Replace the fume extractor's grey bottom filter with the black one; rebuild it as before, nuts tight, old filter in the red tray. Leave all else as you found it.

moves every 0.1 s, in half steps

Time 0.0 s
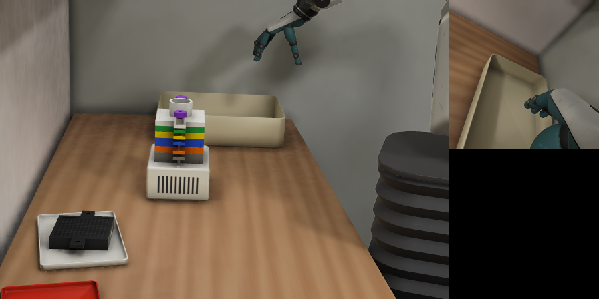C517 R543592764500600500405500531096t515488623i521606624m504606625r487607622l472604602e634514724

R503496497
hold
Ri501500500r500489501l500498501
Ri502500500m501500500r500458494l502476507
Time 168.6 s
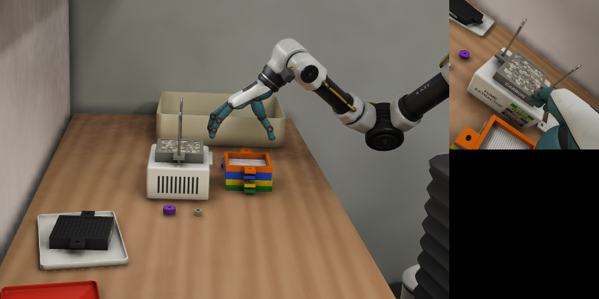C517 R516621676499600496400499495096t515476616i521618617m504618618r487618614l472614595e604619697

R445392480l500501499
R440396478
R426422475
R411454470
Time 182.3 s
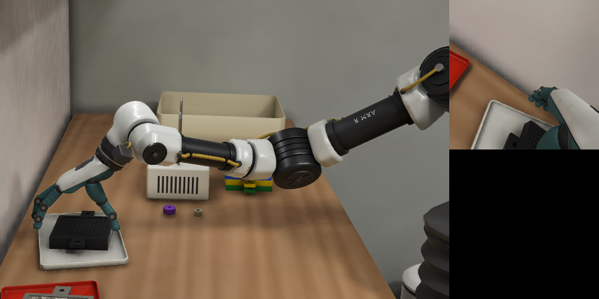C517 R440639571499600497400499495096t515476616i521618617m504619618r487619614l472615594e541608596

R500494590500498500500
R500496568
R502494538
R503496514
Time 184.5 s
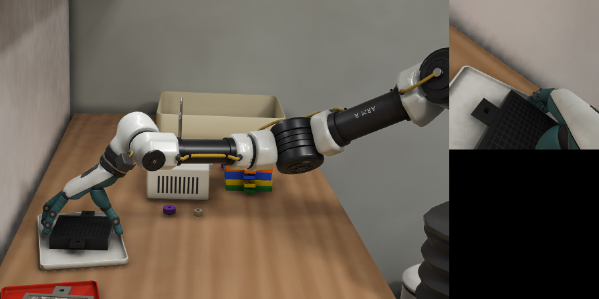C517 R439649586500600496400500495096t515479618i521614620m504613622r487614618l472610598e543606605

Rt500509505i500486505m500487504r500488504l500491506
Rt500503501i500495502m500499500r500495501l500496502
Rt500514503i499490503m500498499r500497501
Rt501530505i499486504m500497500r500497501
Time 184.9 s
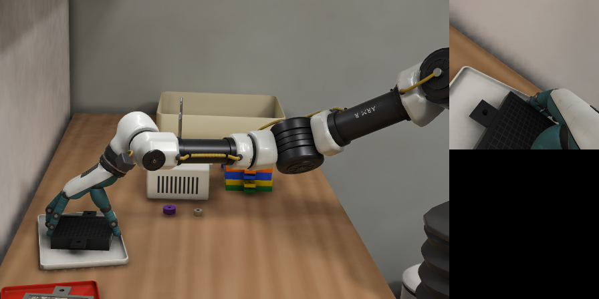C517 R439649586500600496400500495096t515481620i521608623m504606625r487605621l472601604e543606605

Rt501533504i499482504m500492500r501495501l500501500
R502494499i500477506m500487502r501493502l500500501
R504474499t497531503i500473507m500484503r501492502l501497502
R504450494i500472507
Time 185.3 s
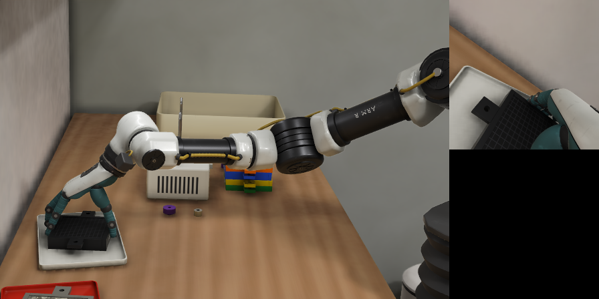C517 R439648586500600496400500495096t518488622i521611622m504607625r487607621l472602604e543605605

R514428480501496502500
R524420461501492502500
R535420441500486500500t496531503i499474506m501487501r501494501
R539422429500484500500t496530503i499475506
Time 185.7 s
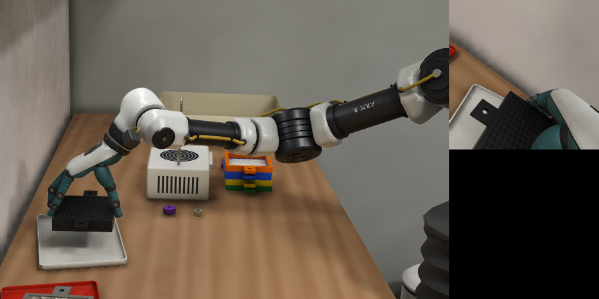C517 R442634579499600497400499491096t517486622i521610623m504607625r487606621l472600605e543601609

R543424422500484500500
R543426422497484499500t496532502i499474506m501486501r501493502
R543426422497482499500
R543424422500482500500
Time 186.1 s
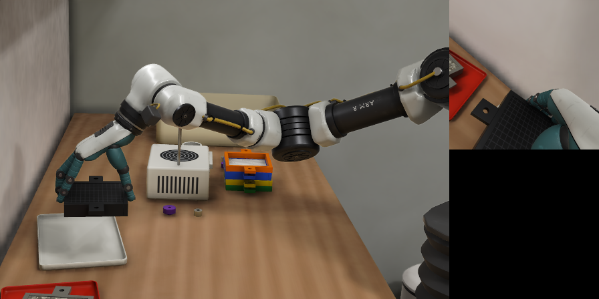C517 R450620563500600496402499479096t516487622i521611622m504608625r487608621l472600605e541600607

R543426422500484500500t495530502i499472507m501484501r501493502
R544426419500484500500
R543426422500482500500
R545424421500482500500
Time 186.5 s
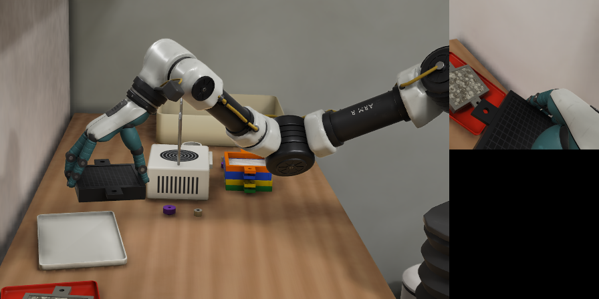C517 R458606548500600496405499468096t515487622i522612622m504608625r488608621l472600605e537603594

R543426423500484500500
R542428424500484500500
R535438435500486500500
R526452451500490500500t496529502i499470507r500491502
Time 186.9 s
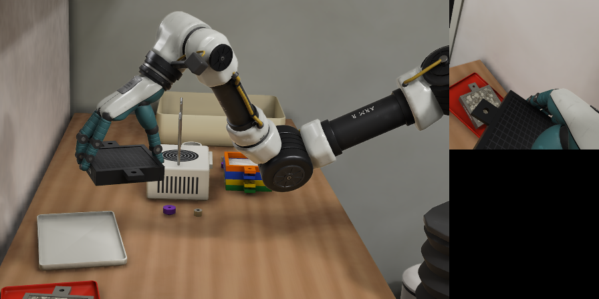C517 R466593533500600496409499458096t515487622i522612622m504608625r488608621l472600605e534603574

R516472475
R508488493499498498500
hold
hold
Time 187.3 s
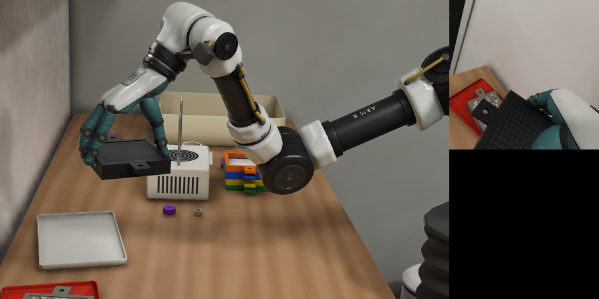C517 R467590530501600496410499456096t515487622i522611622m504608625r487608621l472600605e533602570

hold
Rt496528502m500483502r501492502 B499499498
B496496493
B491491486
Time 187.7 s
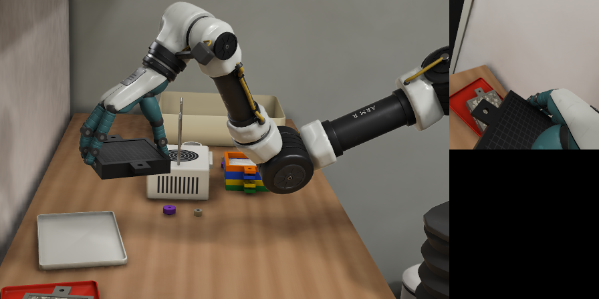C517 R467590531501600496410500457096t515487622i522611622m504608625r487608621l472600605e533602571

B486486478
B481481472
B476477465
B473474459
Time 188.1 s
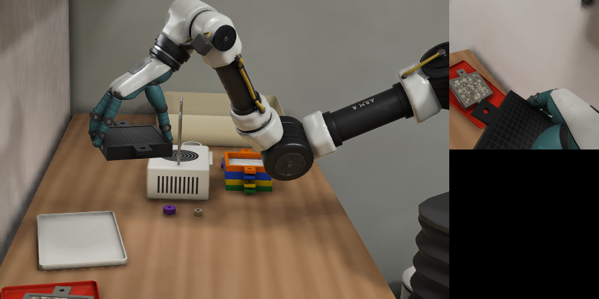C517 R467590553501600496407500463096t515487622i522611622m504608625r487608621l472600605e537602592

B470472455
Rt496527502r500491502 B468470452
B466469450
B465468448
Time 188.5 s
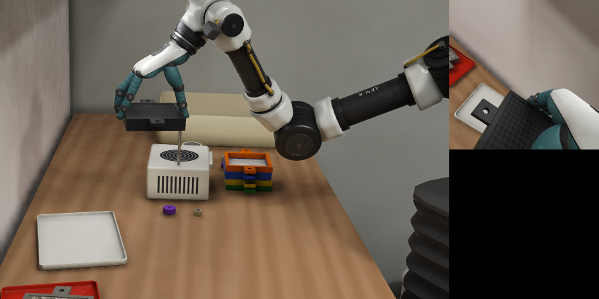C517 R473590601500600496403499478096t515487622i521611622m504608625r487608621l472600605e546602625

B465467448
B465467448
B467469450
B469472454
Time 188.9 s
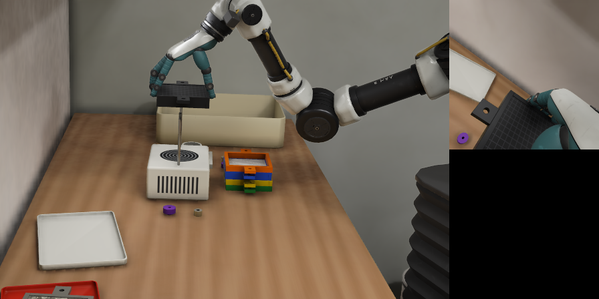C517 R486590646500600496400499493096t515487622i521611622m504608625r487608621l472600605e561602658

B472474458
Rt496526502i499470507m501483502r501491502 B476477463
B480480469
B484484476
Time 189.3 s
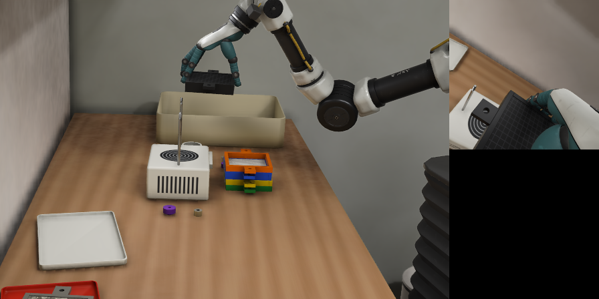C517 R500590678499600496400499504096t515487622i521611622m504608625r487608621l472600605e576602681

B489489483
B494494491
hold
R500496494
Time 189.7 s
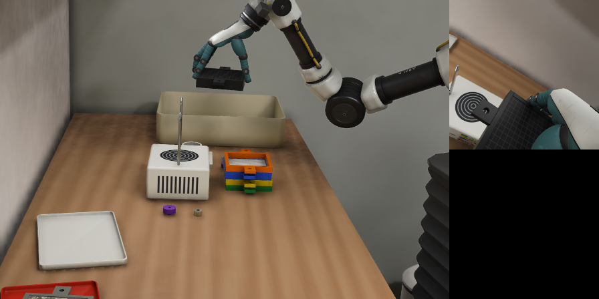C517 R504590687499600496400499507096t515487622i521611622m504608625r487608621l472600605e580602687

hold
Rt496525502i499469507
hold
hold
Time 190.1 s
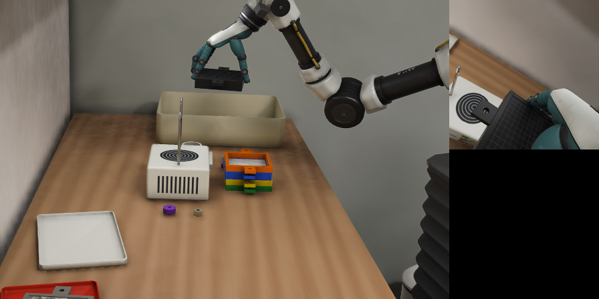C517 R504590686499600496400500507096t515487622i521611622m504608625r487608621l472600605e581602688

hold
hold
R485498482500498500500
R465500464500494500500
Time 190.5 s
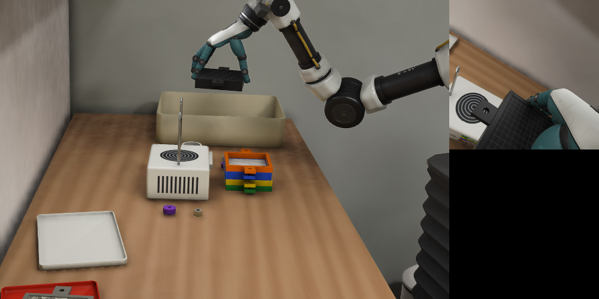C517 R504590686499600496400499507096t515487622i521611622m504608625r487608621l472600605e580602686

R443504440500490500500
R432506428503488501500
R424508420503486501500
R426510424503488501500
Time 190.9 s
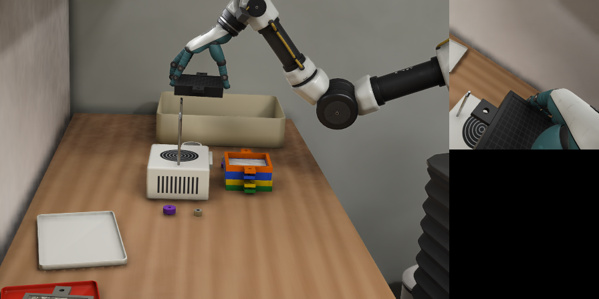C517 R490592673500600496400500499096t515487622i522611622m504608625r487608621l472600605e571598669

R444518442501490502500
R464526462501494502500
R485518484t496524503m501483502r501490503
hold
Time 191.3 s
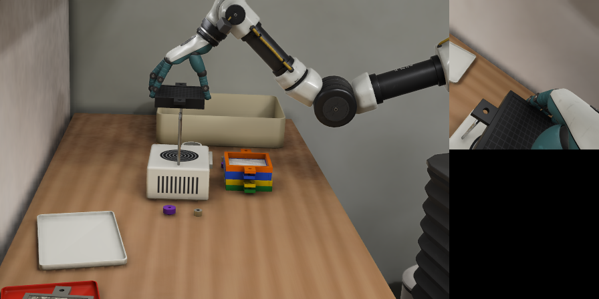C517 R481597665500600497400500494096t515486622i522611622m504608625r487608621l472600605e569595660

hold
hold
Ri499473506m500486501r500492502
R504498499
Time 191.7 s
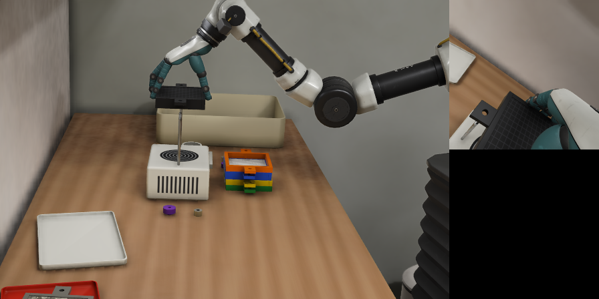C517 R481597665500600497400499495096t515484622i522609623m504606626r487606622l472600605e569595660

R504502499498500501500
R504506499
R504508500498500501500
R504508500496500500500t498527503
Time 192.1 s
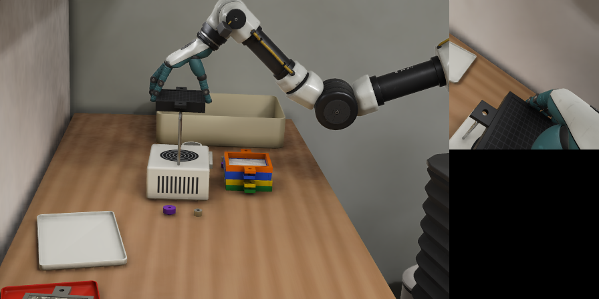C517 R481599665499600495400499495096t515484622i522609623m504606626r487606622l472600605e569597661

R506508500
R506506498
R503508497
R503508497498500501500
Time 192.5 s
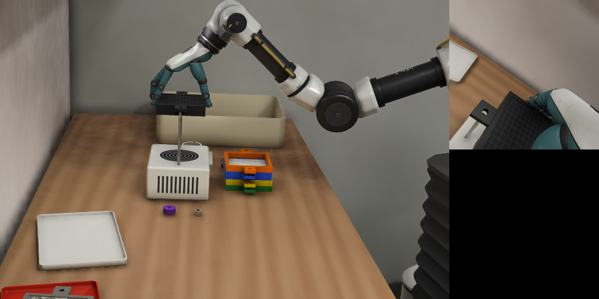C517 R481602665500600494400499495096t515485622i522609623m504606626r487606622l472600605e570598662

R504508499
R504508499
R502508499
hold
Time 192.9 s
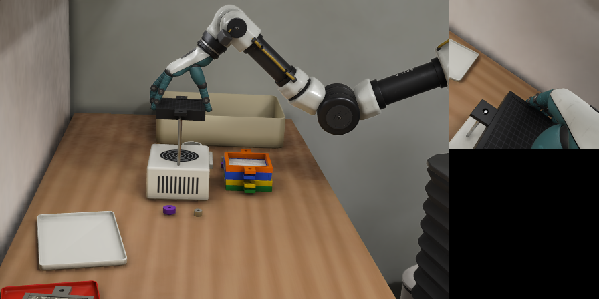C517 R481604665500600493400499495096t515485622i522609623m504606626r487606622l472600605e571600663

R504500499
hold
hold
hold
R502514499
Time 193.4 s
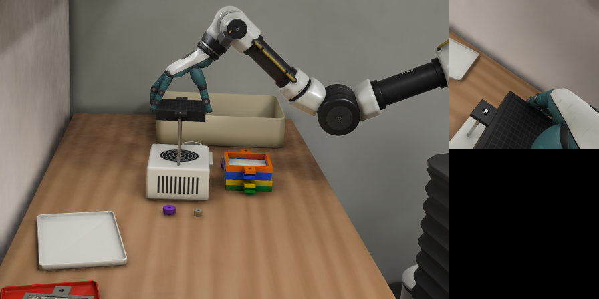C517 R481605665500600493400499495096t515485622i522609623m504606626r487606622l472600605e572601663

R502532499
R504550499
R501550497
R503554497
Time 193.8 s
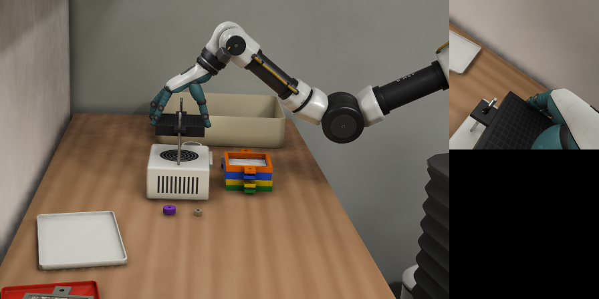C517 R481615665499600493400499495096t515485622i522609623m504606626r487606622l472600605e574605663

R503554497
R504554499
R502550499
R502542499
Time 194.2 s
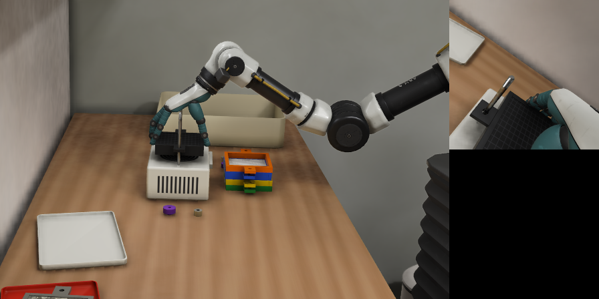C517 R481625665500600493400499495096t515485622i522609623m504606626r487606622l472600605e578610664

R502530499t497520503i499479505m501489501r501494502
R504512499t499506502i500493503m500496501r500498501
Rt500499500i500501500m500501500r500501499l500501500
Rt500497499i500503498m500503498r500503498l500503499
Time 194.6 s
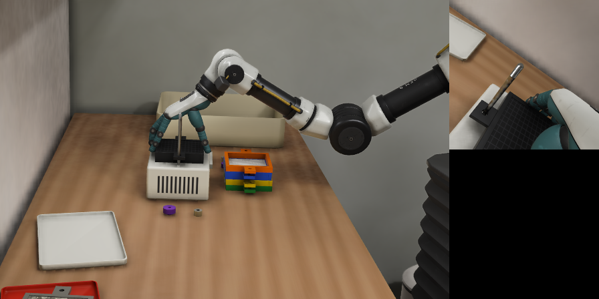C517 R481629665499600493400499495096t515481621i522610622m504607626r487607622l473599605e579612664

R504492499t500497499i500508496m500505497r500504497l500504498
R504470499t500491494i500514489m500512491r500511493l500515489
R504446499t501489492i500515488m500511493
R502424499t500494495i500507494r500509495
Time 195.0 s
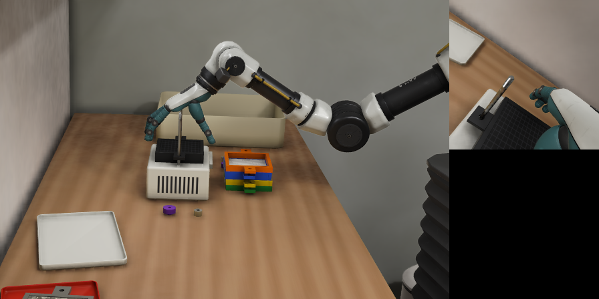C517 R481625665499600493400499495096t516474616i521622615m504617618r487616616l473610598e578610664

R502418499t499500499i500498501l499506495
R502412499l499504497
R504410499
R504412499t500501500i500498501l499503497
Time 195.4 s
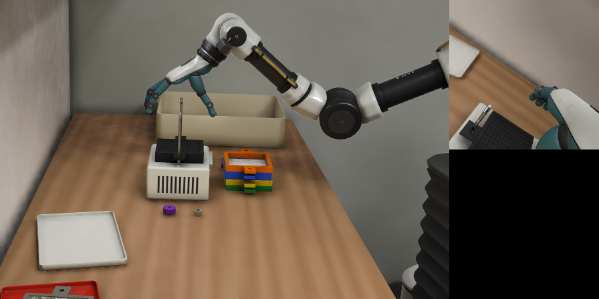C517 R481606665499600493400499495096t515474615i521620615m504620617r487620614l472615594e573603663

R508416499m500499500r500499500l499501499
R533430507t500505502i500497501m500498500
R562452517502500499500t500501500i499500500m500499500
R590480528t500505502i500498501m500499500
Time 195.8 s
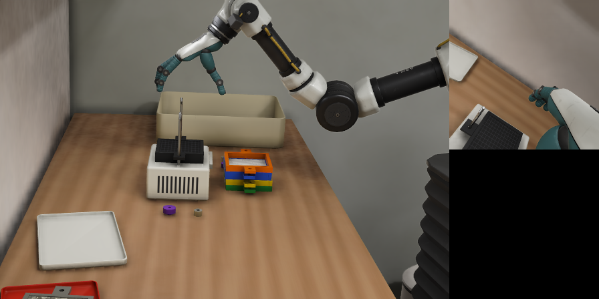C517 R489595667499600494400499495096t515477616i521618616m504619617r487619614l472614595e571599665

R604506531503500501500t500509504i500496502m500497501
R601540530t500514505i500493503m500496501
R588568524502500499500t501511504m500497501
R576588520501500497500t500491496i500503499m500502500
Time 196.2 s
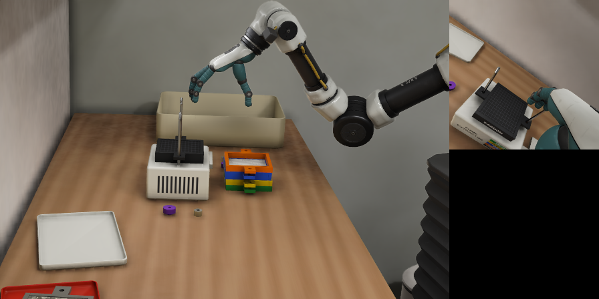C517 R507604673498600495400498495096t515489621i521612619m504615618r487619614l472614595e584612681

R567596517501500497500t500487495
R561598515
R557598515
R547582510500500500500
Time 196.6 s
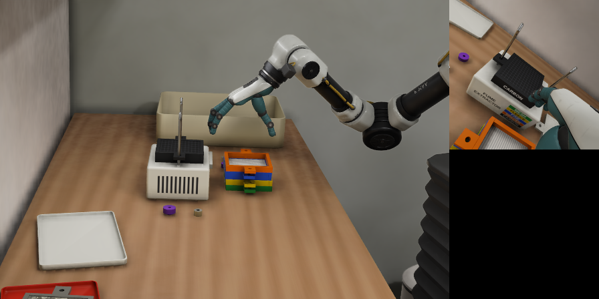C517 R519624677499600496400499495096t515476616i521617617m504618618r487619614l472614595e606619699

R533560507
R518532502
hold
R502498499
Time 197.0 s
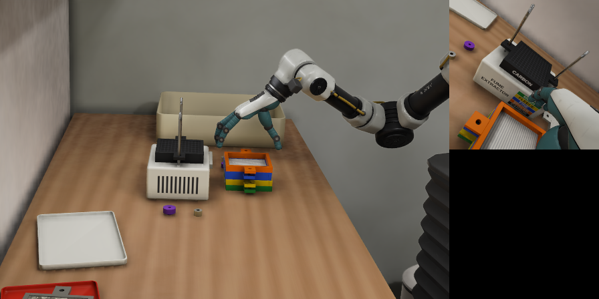C517 R522630677499600496400499495096t515476616i521617617m504618618r487619614l472614595e614619705

hold
Rl500501499
R501504497
R502518499502500499500
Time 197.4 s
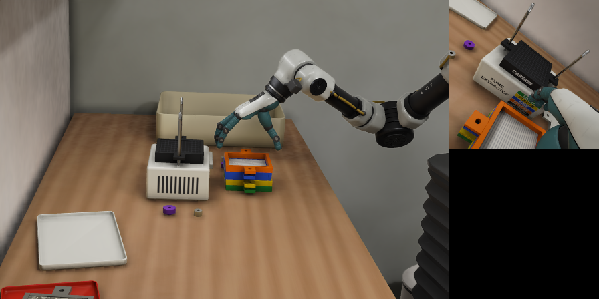C517 R522631677499600496400499495096t515476616i521617617m504618618r487619614l472614595e614619705

R502530499
R502534499
R501530497
R501528497
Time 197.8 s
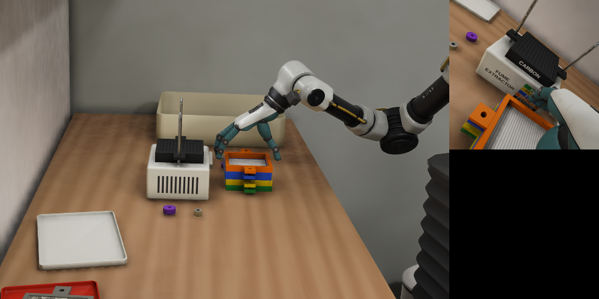C517 R522638678499600497400499495096t515476616i521617617m504618618r487619614l472614595e617623703

R502520499
hold
hold
R501496497
Rt500508505i500490507m500489507r500489507l500489508
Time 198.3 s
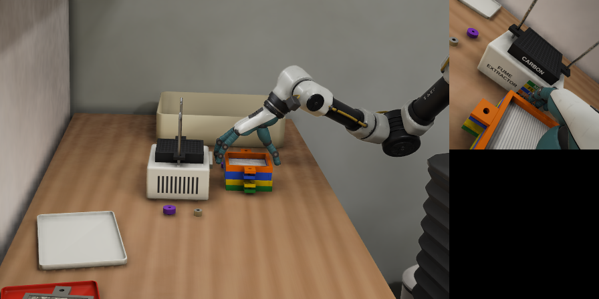C517 R522640678499600497400499495096t515476616i521617617m504618618r487619614l472614595e618624702

Rt500511507i500489507
Ri500487507m500488506r500488506l500490507
Ri500494502m500490502r500489502l500495503
Rt501506500i500492502m500500499r500495501l500499501
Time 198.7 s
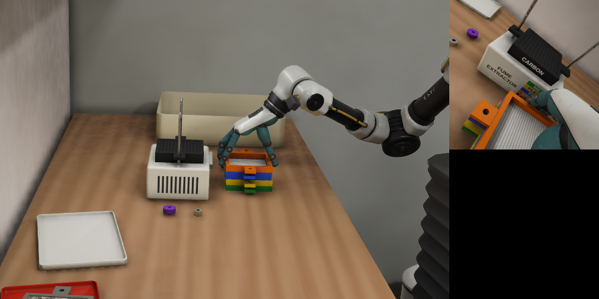C517 R522640678499600497400499495096t515481620i521610623m504607625r487606621l472602603e617624702

Rt501515503i499489503m500500499r500496501
R502488499t500512502i500493502m500503499r500501500
R502470499m500499500r500499501
R497444497t499509502i500492502r500498501
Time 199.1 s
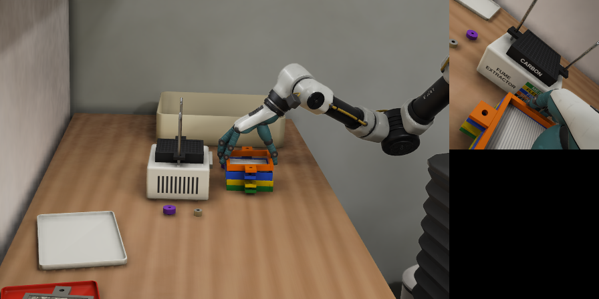C517 R522638678499600497400499495096t516483620i521609623m504607624r487605621l472601604e617623703

R489424494t499510503r501496501
R477412490
R464406484t499512503i499490503m500499500
R454402481t499514503
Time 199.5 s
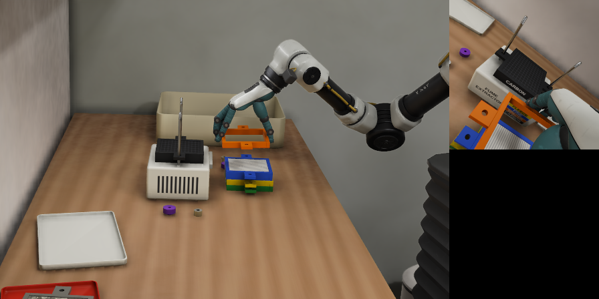C517 R517622676499600496400499495096t515483621i521608623m504606624r488604622l472601604e605620698

R450404481
R447406480t499515503i499488504m500498501r500496501
R445408478t499516503m500497501r500495501
R438420477t499517503i500486504
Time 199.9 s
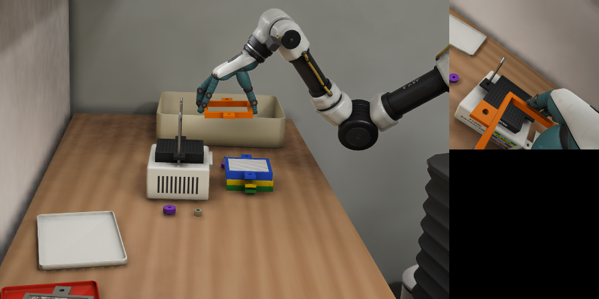C517 R506604673500600496400499495096t516485621i521609623m504606624r487605622l472601604e586613682

R425440473t499518503m500496500
R413462469t499519503i500485504
R405482466t499520504i499484505r500494501
R418500469t498521504m500496501
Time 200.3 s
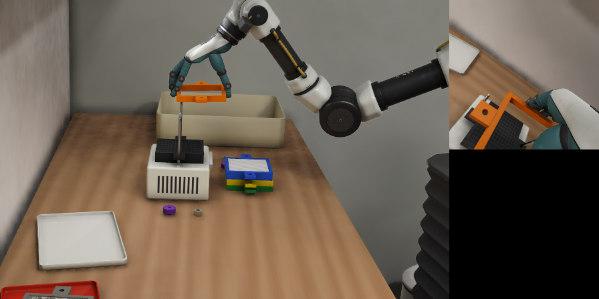C517 R490596667500600496400500495096t516485621i521609623m504605624r487604622l472601604e572601665

R443518479t498523504i499483505m500495501
R469522491
R490514497501500502500t499525504i500484504r501494501
hold
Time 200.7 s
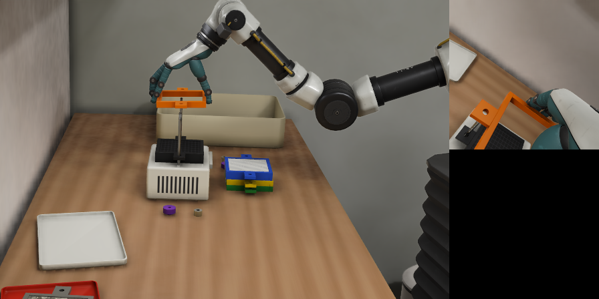C517 R481600664500600497400500495096t515485621i521608623m504605624r487604621l472601604e570597660

hold
hold
R501496497501500502500
R502500499501500504500t498523504m500494501r500492502
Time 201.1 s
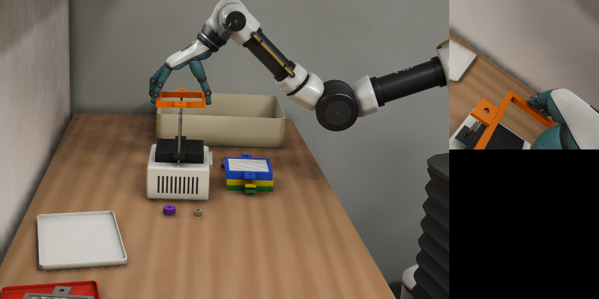C517 R481600664499600497400499495096t515485621i521608623m504606624r487605621l472601604e570597660

R502504499
R503506501501498504500
R502506499501498504500
R502506499
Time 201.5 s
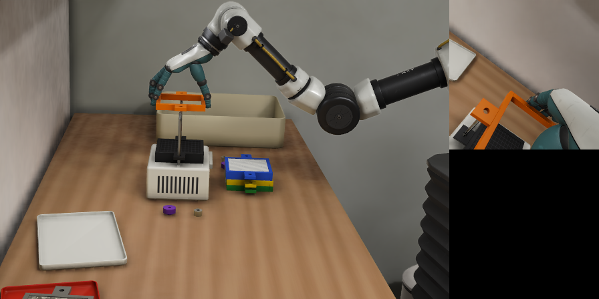C517 R481602665497600498400497494096t515485621i521608623m504606624r487605621l472601604e571600661

R502506499
R502504499
R504506499
R504506499
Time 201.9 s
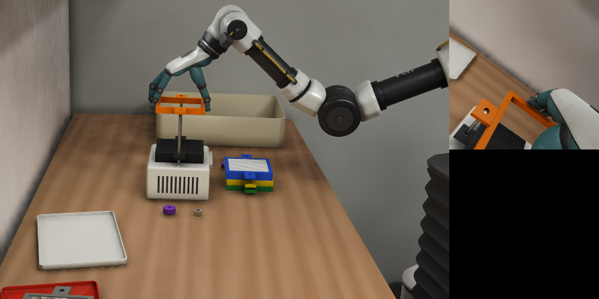C517 R481603665497600498400497494096t515485621i521608623m504606624r487605622l472601604e571601661

R504506499
hold
hold
Rt497523504i500485504m501494501
hold
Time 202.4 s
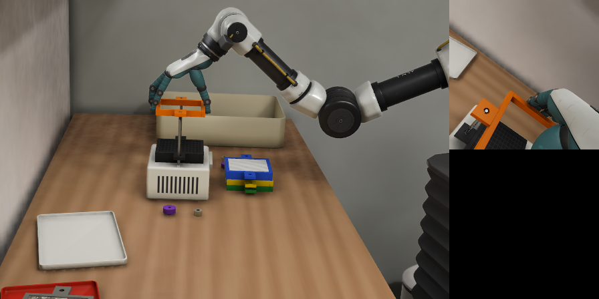C517 R481605665497600498400497494096t515485621i521608623m504606624r487605622l472601604e572602661

hold
R501516497
R501538497
R503556497
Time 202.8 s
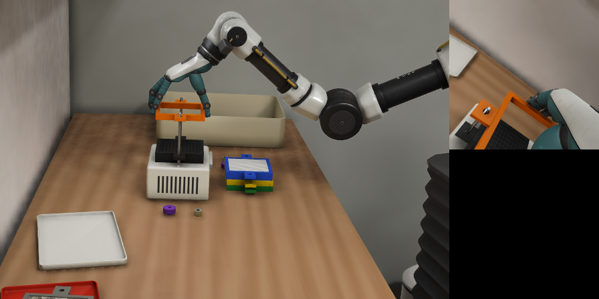C517 R481608665497600498400497494096t515485621i521607623m504606624r487605621l472601604e573603662

R502560499
R502564499
R502558499
R501546497
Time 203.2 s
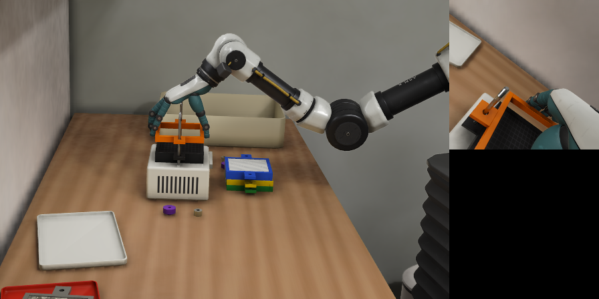C517 R481621665497600498400497494096t515485621i521607623m504605624r487605622l472601604e577610662

R501534497t498518504i500490503m500495501r501494501
R502516499t499506501i500497501m500498500r500498500l500501500
Rt500499499i500501499m500501500r500501500
R502496499t500497498i500503498m500503500r500503499l500502499
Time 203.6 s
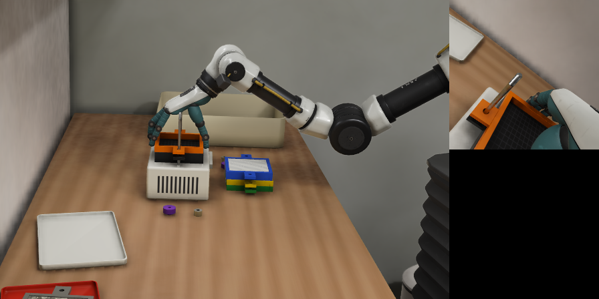C517 R481626665497600498400497494096t515484621i521609623m504606624r487606621l472602604e578612663

R504492499t499495497i500504497m500505499r500505498l500504498
R504470499t501488493i500511492m500515492r500513492l501511492
R504446499t501491495i500509494m500512492r500513493
R503426497t500496497m500508494
